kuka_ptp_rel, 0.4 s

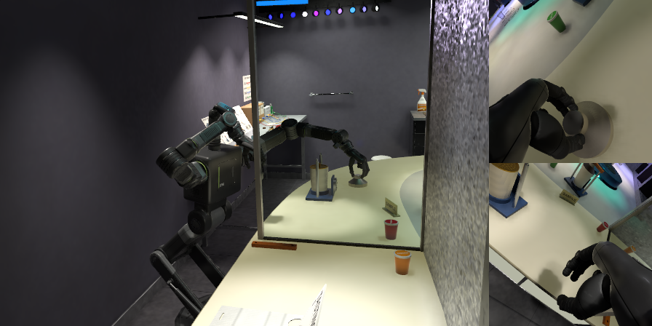R joints 136 55 -81 120 -76 89 -130, 365 -163 223, 0 0 -100, 94 35 0, 28, tips 15 25 125, 24 68 126, 6 68 125, -10 40 66, -21 40 59. L joints -45 125 42 73 108 -47 10, 607 452 53, 0 0 -100, -100 0 0, 33, tips 15 -22 124, 24 -69 125, 6 -69 125, -10 -40 61, -21 -40 55. Torso joints 233. Base. Camera 1342 -1669 663, -55 80 -23, 83 55 -5

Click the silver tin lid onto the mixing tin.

R: GRIP(28.2)
L: PTP_REL {A1 1.27, A2 0.51, A3 0.43, A4 -0.70, A5 0.65, A6 -1.86, A7 -0.42}
L: GRIP(17.8)
L: SET_ring({ring_x 0.0, ring_y -0.5, ring_z -1.7})
L: SET_little({little_x -0.2, little_y -0.5, little_z -1.3})
